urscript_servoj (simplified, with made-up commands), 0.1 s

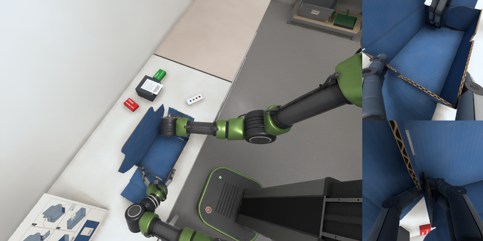R joints -17 12 70 -34 -88 -54, 557 -134 30, 26 10 -96, 17 98 14, 0, tips 0 -1 142, 12 12 147, -12 12 149. L joints 7 7 64 52 -99 -15, 507 81 52, 44 -73 -53, -90 -41 -18, 126, tips 0 75 145, 12 -72 147, -12 -75 146. Torso joints 805. Base. Camera 323 132 903, 21 -37 -91, -90 -43 -4
right: servoj([-0.3016, 0.2114, 1.2235, -0.5909, -1.5301, -0.9417])
right: rq_move(255)
right: set_thumb([0.000, -0.001, 0.142])
right: set_index([0.012, 0.012, 0.147])
right: set_middle([-0.012, 0.012, 0.149])
left: servoj([0.1304, 0.1254, 1.1146, 0.9128, -1.7293, -0.2643])
left: rq_move(0)
left: set_thumb([0.000, 0.075, 0.145])
left: set_index([0.012, -0.072, 0.147])
left: set_middle([-0.012, -0.075, 0.146])
set_torso([0.805])
set_base([0.000, 0.000, 0.0000])

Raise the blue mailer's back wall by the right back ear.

right: servoj([-0.2970, 0.2295, 1.1997, -0.5816, -1.5480, -0.9626])
right: set_thumb([0.000, 0.016, 0.131])
right: set_index([0.012, -0.009, 0.136])
right: set_middle([-0.012, -0.007, 0.141])
left: servoj([0.1169, 0.1019, 1.1298, 0.9683, -1.6810, -0.1827])
left: rq_move(17)
left: set_thumb([0.000, 0.075, 0.146])
left: set_index([0.012, -0.071, 0.148])
left: set_middle([-0.012, -0.069, 0.148])
set_base([0.000, 0.000, 0.0005])
